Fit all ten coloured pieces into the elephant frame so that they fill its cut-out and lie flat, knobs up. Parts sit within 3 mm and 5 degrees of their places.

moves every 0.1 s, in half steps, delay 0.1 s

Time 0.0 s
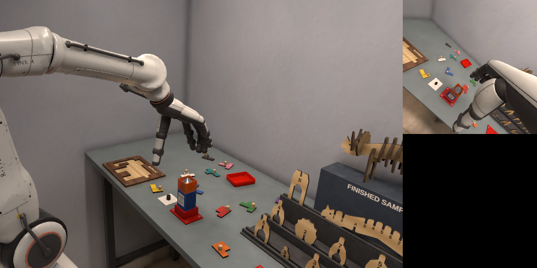C520 R485606488500600499567501574137t521485675i530648677m506649678r482650673l460647646e409524376

hold
B502503500
B509512500
R500500500 B518523500
B526534500
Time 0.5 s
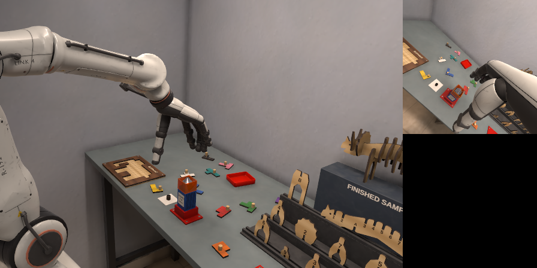C520 R485606491500600500567500574137t521484675i530648677m506649678r482650673l460647646e409524378

B531541500
B535546500
B537548500
B537548500
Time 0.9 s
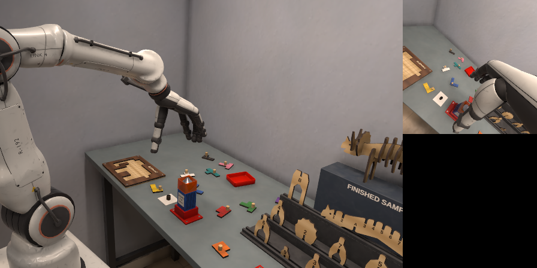C520 R480606514500600499567501574137t521484675i530648677m506649678r482650673l460647646e405524399

B533544500
B527536500
B521527500
B513517500
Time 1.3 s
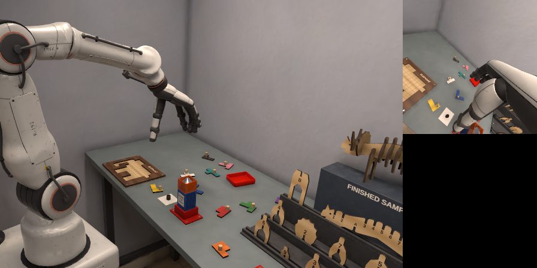C520 R476606536500600499567501574137t521484675i530648677m506649678r482650673l460647646e401524422

hold
hold
hold
hold
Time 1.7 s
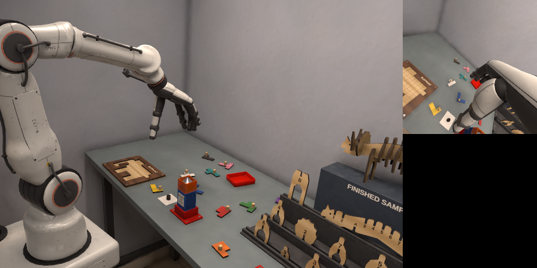C520 R476606539500600499567501574137t521484675i530648677m506649678r482650673l460647646e400524428

hold
hold
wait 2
Ri501500500r500495501
Ri502500500m501500500r500467498l502482507
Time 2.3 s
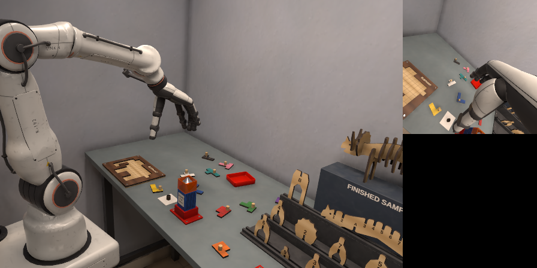C520 R476606539500600499567501574137t521484675i530648677m506649678r482650673l460647646e400524427

Ri503500500m502500500r502420471l506440504
Rm503500500r503418436l510413471
Rr502451429l508434435
Rr502489454l503473441
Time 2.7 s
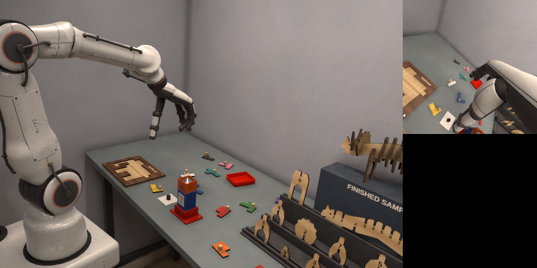C520 R476606539500600499567501574137t521484675i533648677m508649678r484569641l467581647e400524428

Rr501500483l500499469
Ri501500500r500501496l501501495
R501502502t500504501i501493501m500496500r500500498l501501496
R504512509500498500500t500509501i500488501m500491500
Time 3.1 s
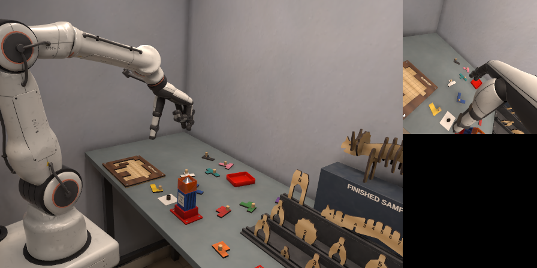C520 R476606539500600499567501574137t521484675i533648677m509649678r486557595l469555587e400524427

R510526520500494500500t500511501i500486500m500488500
R516546535500490500500t500513500i500489500m500488500
R521562547500488500500t500512500i500488500m500488500
R523572553502486499500t500512500i500487500m500488500
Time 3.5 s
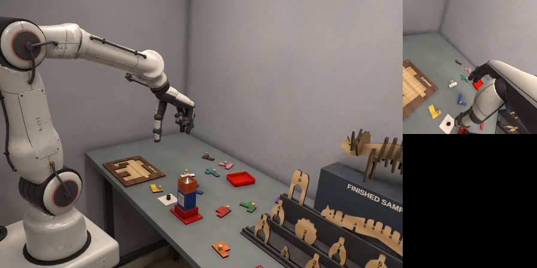C520 R478612544500600499564501577116t522497677i534632678m509636678r486557594l470555585e404523433

R522576556503486500500t500513500i500488500m500488500
R522574556503486500500t500512500i500488500m500488500
R525574556504486499500t500511500i500488500m500488500
R525576556503486498500t500510500i500488500m500488500
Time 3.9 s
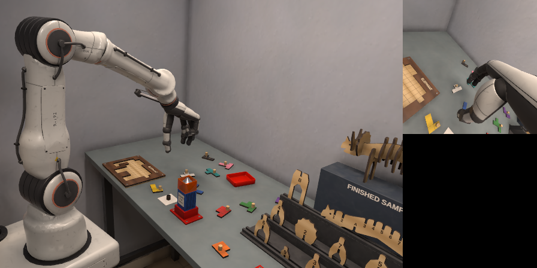C520 R482628556499600498555502583084t522513677i534616678m509621678r486557594l470555585e414523448

R523574553503486498500t500510500i500488500m500488500
R521572552504486499500t500510500i500488500m500488500
R521568547504488499500t500509500i500488500m500488500
R517558540504490499500t500510500i500489500m500488500
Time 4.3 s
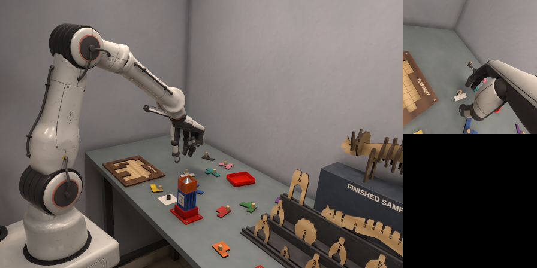C520 R487644568500600498546502589055t522526677i534600678m509605678r486557594l470555585e425527464

R513546530503492498500t500510500i500494500m500489500
R509528518t500510500i500497500m500495500
R503518510t500499500i500498500m500499500
Rt500501499m500498499r500500498l500500498
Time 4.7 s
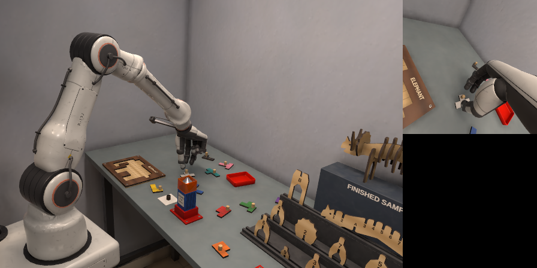C520 R490655575500600498541501591032t522538677i534590678m509591678r486557594l470555585e432532473

R499500498503498500500t500503500i500500499m500498500r500500501l500500501
Ri500501500r500500501l500500501
Rt500504500i500501500
Ri500499500m500498499r500500499l501500499
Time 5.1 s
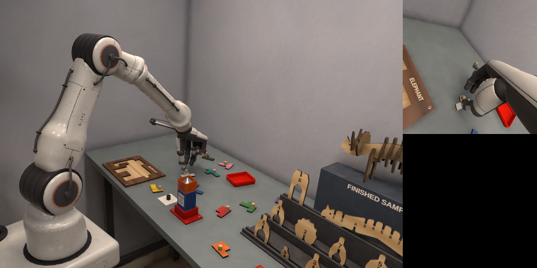C520 R490656576500600500540500592028t522540676i534589678m509590678r486557593l470555584e433532474

Rt499500500i500499500m500499500r500500499l501500500
Rt500501500m500499500l500500499
Rt500502500i500499500m500499500r500500498l500501498
R499496496t500501500i500501500m500501500r500500501l501500500
Ri500501500r500500501l501500501
hold
R499498498
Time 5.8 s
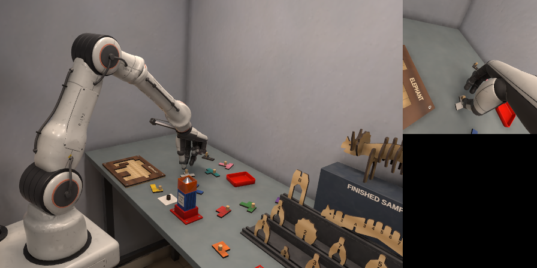C520 R490656576500600500540500592025t522544676i534589678m509589678r486557593l470555584e433532474

hold
R499502496
R501506494498500501500
R501512492
R501516494
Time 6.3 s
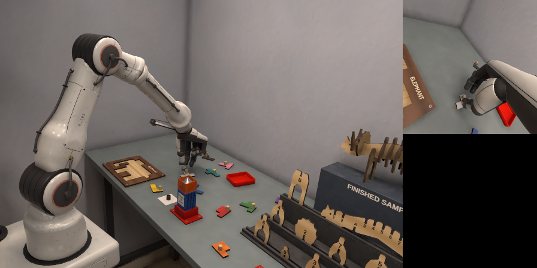C520 R490657575500600499540501592025t522543676i534589678m509590678r486557594l470556585e433532474

R499520496
R500518497
R500512497
R500508497
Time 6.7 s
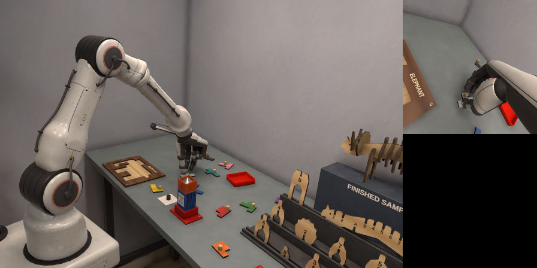C520 R490661575499600499540501592025t522543676i534589678m509590678r486557594l470556585e434534476

hold
R499500498
hold
Rt500503500i500496500m500496500
Rt500504500i500495500m500495500
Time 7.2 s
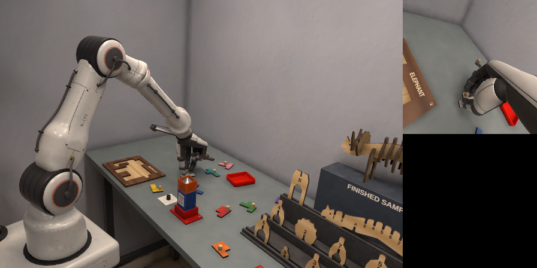C520 R490662575499600499540501592025t522543676i534589678m509590678r486557594l470556585e435534476

Rt500504500i500495500m500495500
Rt500504500i500495500m500495500
Rt500504500i500495500m500495500
Rt499504500i500495500m500495500
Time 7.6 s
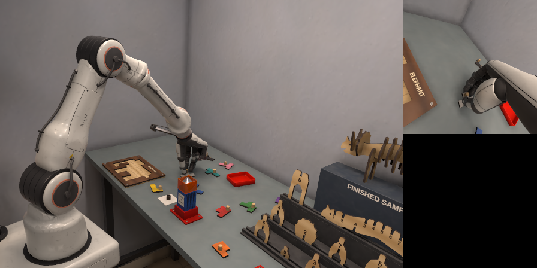C520 R490662575500600499540501592015t522548676i534584678m509584678r486557594l470556585e435534476

Rt499504500i500495500m500495500
Rt500504500i500495500m500495500
Rt500504500i500494500m500495500
Rt500501499i500499499m500499499
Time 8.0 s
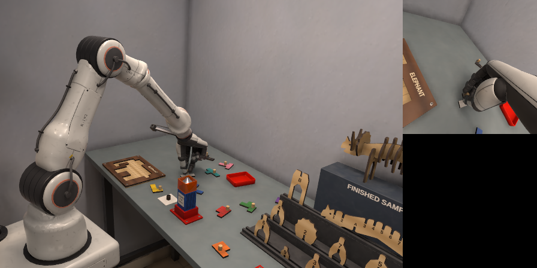C520 R490662575500600499540501592004t521553677i534578678m509577678r486557594l470556585e435534476

Rt500503499i499499499r500500498l500500498
Rr500500496l500500497
R500494497r500500496l500500496
R499486496t501502499r500501497l500501497
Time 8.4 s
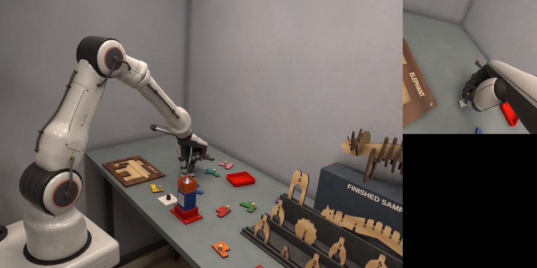C520 R490662575499600499540501592002t521554676i534577678m509577678r486557591l470556582e435534476

R500478497
R499472498
R499474498t500502500i500497499m500498500r500501499l501500499
hold
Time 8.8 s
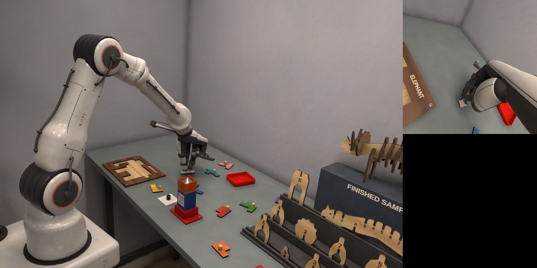C520 R490658575500600499540501592002t521554676i534577678m509577678r486558589l469557580e433533474

R500494497
hold
hold
R495498496500494500500
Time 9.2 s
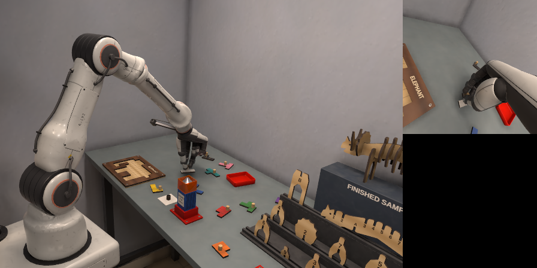C520 R490657575500600499540501592002t521553677i534576678m509576678r486558588l470557579e433532474

R488496497500486500500
R480496493500478500500
R473496490502470499500
R470496490502464499500
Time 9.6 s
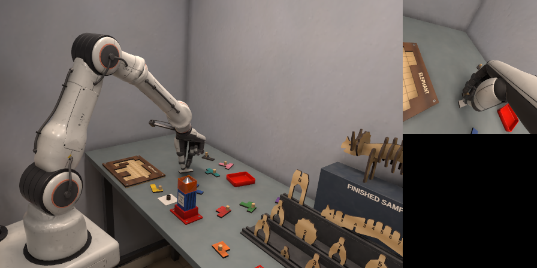C520 R487656574500600499528501596002t521553677i534576678m509576678r486558588l470557579e433532473

R467498490500460500500
R467498490501460502500
R467498490500462503500
R467498490498462501500
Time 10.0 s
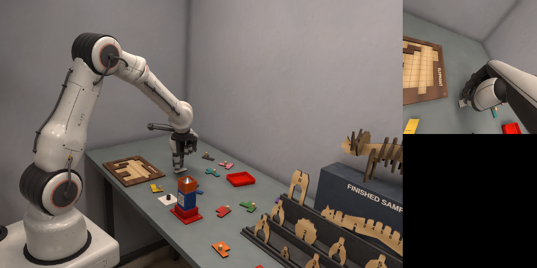C520 R481656573501600500503500600002t521553677i534576678m509576678r486558588l470557579e433532472

R467500490498462501500
R467500490501462502500
R467500490500462503500
R467500490498462501500
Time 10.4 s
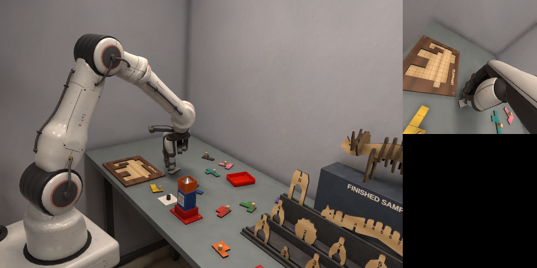C520 R473656571502600500471500596002t521553677i534576678m509576678r486558588l470557579e434532473

R467500490498462501500
R467498490500462503500
R466500488498460501500
R466500488498460501500
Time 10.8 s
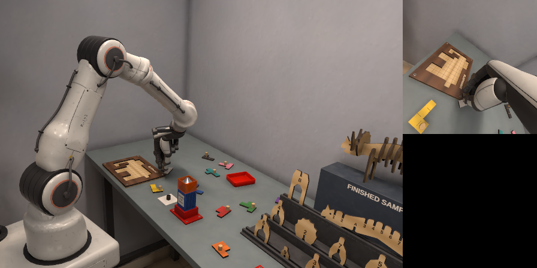C520 R467656569502600500448501585002t521553677i534576678m509576678r486558588l470557579e436534475

R467500490498462501500
R467502490498462501500
R467502490498462501500
R467500490498462501500
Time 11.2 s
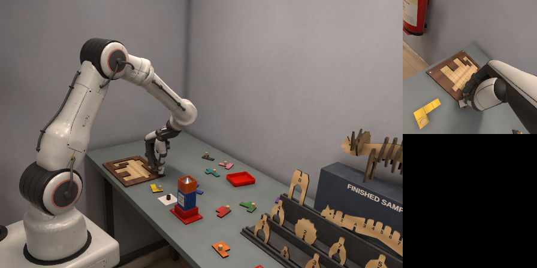C520 R460656568502600501426501567002t521553677i534576678m509576678r486558588l470557579e436536478

R466500488497462500500
R468502487497462500500
R467502490498462501500
R467502490498462501500
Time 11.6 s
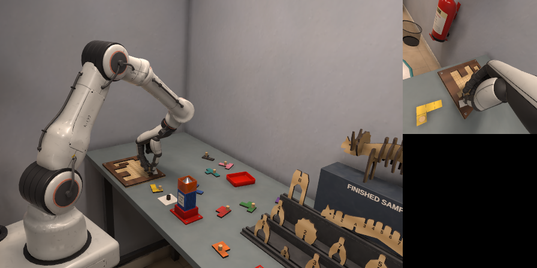C520 R453657566502600501410502543002t521553677i534576678m509576678r486558588l470557579e436537482

R469504488497464500500
R473504490497468500500
R477504492498474501500
R484504495498482501500
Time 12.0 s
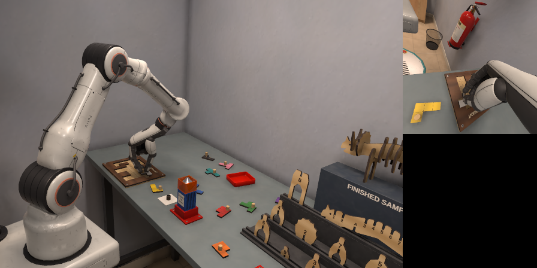C520 R446657564502600501401502517002t521553677i534576678m509576678r486558588l470557579e435539486

R489504496500488500500
R495502496500494500500
hold
hold
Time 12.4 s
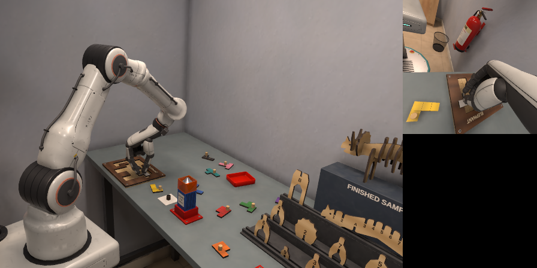C520 R444659563502600501400502507002t521553677i534576678m509576678r486558588l470557579e434540488

hold
R500500500
R500500500500500497500
R500500500
R500500497
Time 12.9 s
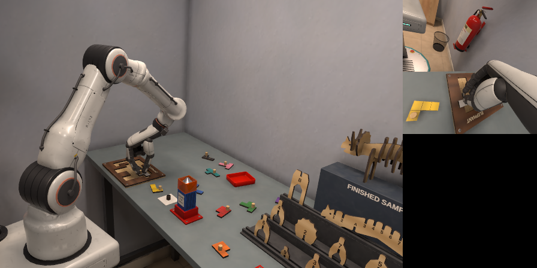C520 R444659564503600500400503507002t521553677i534576678m509576678r486558588l470557579e434540488

R500502497
R500504497t501503499r499500499
R500504497
R500502497
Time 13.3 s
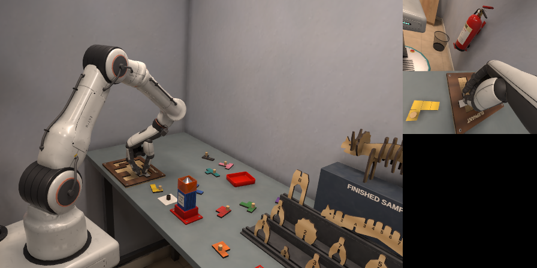C520 R444660564503600500400503507002t521553676i534576678m509576678r486558588l470557579e434541488

hold
hold
R502500496502498503500
R502502496502496506500i499499499
R502502496t500501500i500499500m500499500
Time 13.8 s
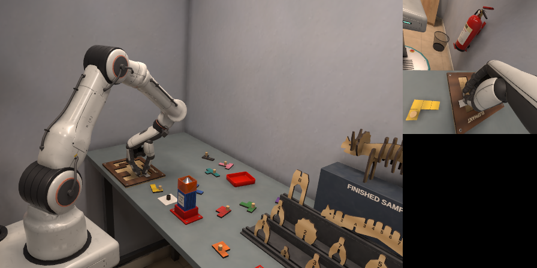C520 R444660564502600501400502506002t521553676i534576678m509576678r486558587l470557579e435541489

Rt500499500i500501500m500501500
Rt500498500i500501500m500502500
R500496497500502500500t500498500i500502500m500503500
R500490497t500497500i500503500m500503500
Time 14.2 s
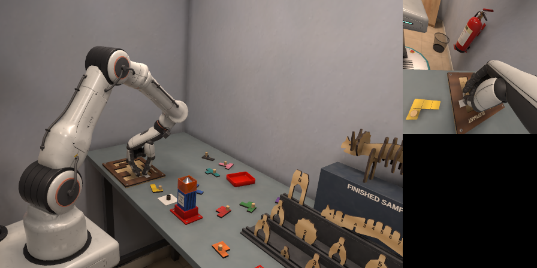C520 R444661564500600501400500505005t521552676i534578678m509578678r486558587l470557579e436542489

R500480497t500494500i500507500m500507500r500500501l500500501
R500474497t500491500i500510500m500510500r500500503l500500502
R503474498t500494500l500500502
R520482500500508500500r500500503l500500502
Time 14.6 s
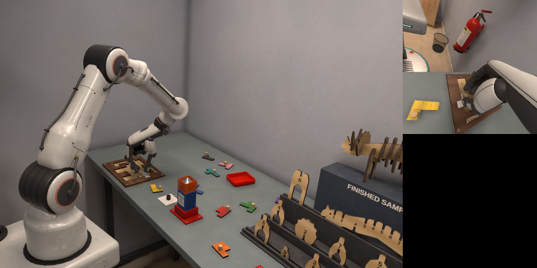C520 R444657564500600501400500506021t521544676i534586678m509587678r486558589l469557581e435541488

R541490504500520500500r500500503l500500502
R562496509498528501500l501500502
R571498511498532501500r500499502
R574498512500536500500i499500500l501499501
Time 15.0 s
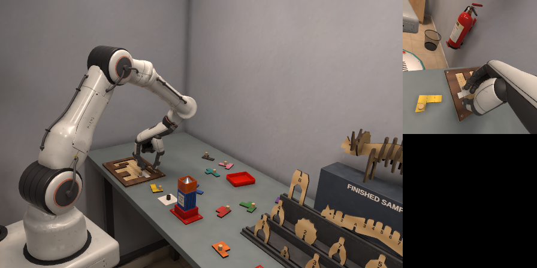C520 R454655566500600500402500522025t521543676i534589678m509589678r486558593l469556583e438541487

R574498512503536500500l500499501
R576498511502536499500
R576498511502536499500
R577498512502536499500
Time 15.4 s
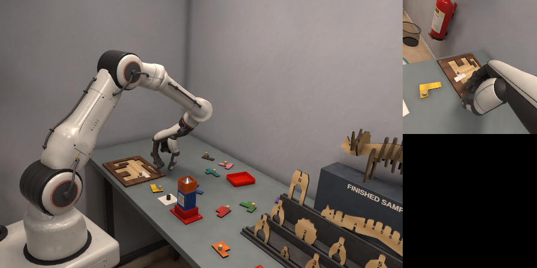C520 R470655569499600499412500547025t521543676i533589678m509589678r486557594l469555584e445544486

R577500512502536499500
R576500511502536499500
R576498511500536497500
R577500512500536497500
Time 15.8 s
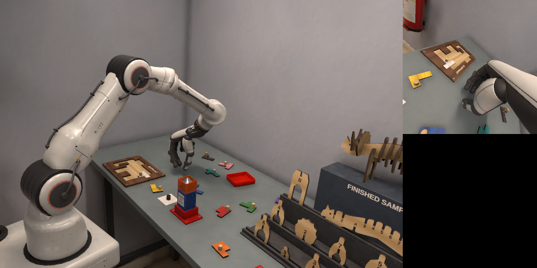C520 R487656572499600499428499569025t521543676i533589678m509589678r486557594l469555584e451547485

R575502513502536499500
R575502513503536498500
R575500513502536496500
R574500512500536497500
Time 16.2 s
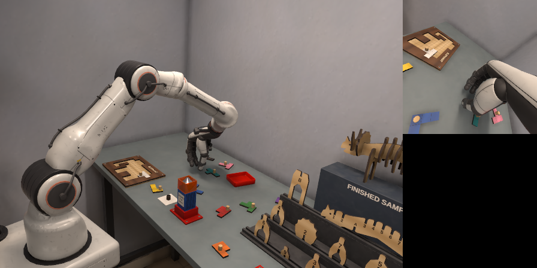C520 R504656575498600499449500586025t521543676i533589678m509589678r486557594l469555584e456550485

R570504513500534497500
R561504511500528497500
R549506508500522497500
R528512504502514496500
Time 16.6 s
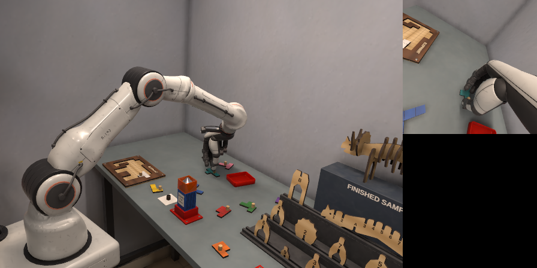C520 R518657578498600499470501595025t521543676i533589678m509589678r486557594l469555584e461554485

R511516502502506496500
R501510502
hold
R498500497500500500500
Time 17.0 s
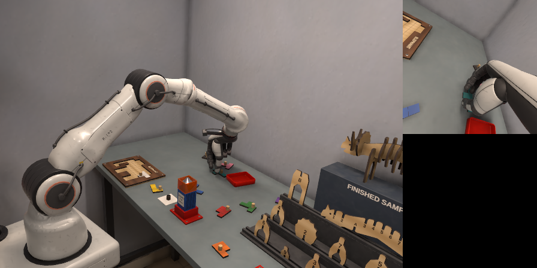C520 R521660579499600499475501597025t521543676i533589678m509589678r486557594l469555584e462556486

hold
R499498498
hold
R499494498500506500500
